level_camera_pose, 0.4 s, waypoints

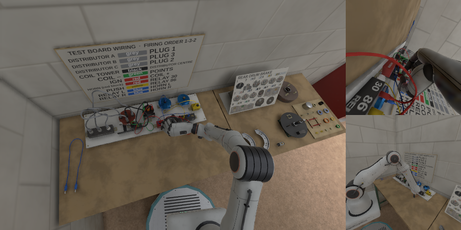R 54 898 411, -56 30 77, -81 1 -59, 0, tips 24 51 155, 26 77 157, 9 65 89, -14 61 79, -32 60 72. Base. Camera 989, 10 89 44, 99 -11 0
R513724353444530577419501441000t500500500i500500500m500500500r500500500l500500500 B500500500

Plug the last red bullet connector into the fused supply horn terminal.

R513725352443531576419498441000t501506497i501494497r499501500
